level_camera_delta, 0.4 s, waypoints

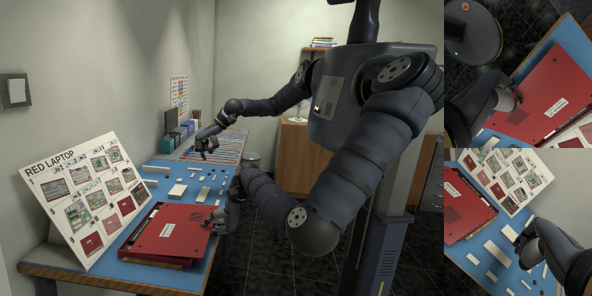R -52 348 1014, 0 100 0, -100 0 -9, 0, tips 21 44 81, 17 48 124, 6 44 74, -10 40 67, -22 39 60. L -31 484 741, -82 51 25, -45 -85 25, 0, tips 14 -40 124, 21 -54 125, 3 -50 126, -12 -51 120, -28 -56 109. Base. Camera 522, 1 29 96, 100 -4 0

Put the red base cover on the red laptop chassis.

R500500500t500500500i500500500m500500500r500500500l501500499 L500502500499500498503t500504500i500497500m500496500r500496500l500497500 B500500500
